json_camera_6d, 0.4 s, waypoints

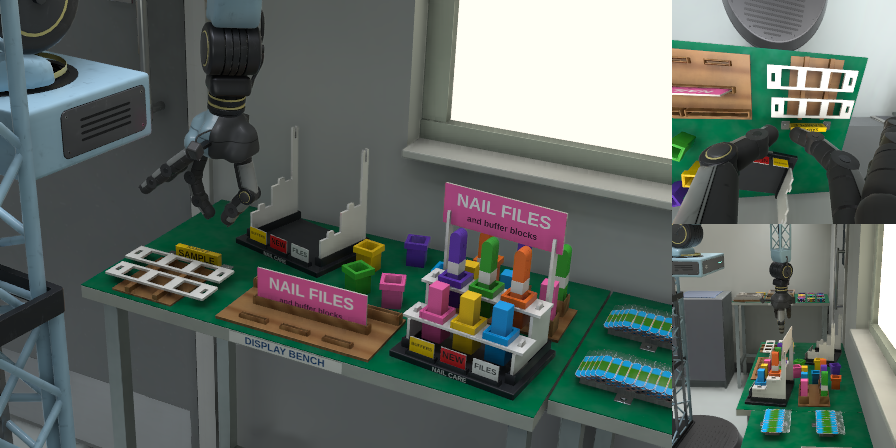R -195 -25 1733, -12 89 45, -88 -30 36, 14, tips 0 -20 176, 30 125 157, 0 18 178, -30 125 157. Camera 1605, 2 -91 -41
{"arm": {"position": [-0.195, -0.025, 1.733], "rotation": [-0.451, 0.355, -0.819, -0.885, -0.300, 0.357], "gripper": 0.014, "thumb": [0.000, -0.020, 0.176], "index": [0.030, 0.125, 0.157], "middle": [0.000, 0.018, 0.178], "ring": [-0.030, 0.125, 0.157]}}

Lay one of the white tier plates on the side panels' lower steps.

{"arm": {"position": [-0.233, -0.009, 1.721], "rotation": [-0.017, 0.408, -0.913, -0.994, -0.107, -0.029], "gripper": 0.014, "thumb": [0.000, -0.019, 0.176], "index": [0.030, 0.125, 0.157], "middle": [0.000, 0.017, 0.178], "ring": [-0.030, 0.125, 0.157]}}
